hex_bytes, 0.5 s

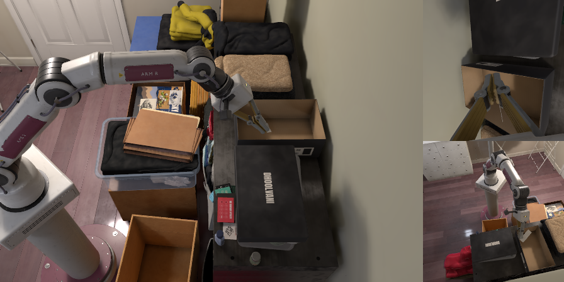R 148 815 635, 64 76 -11, -77 61 -18, 1. Camera 1958, 0 81 58, 100 0 0

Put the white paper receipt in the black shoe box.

62488FCB67C5924864FF3
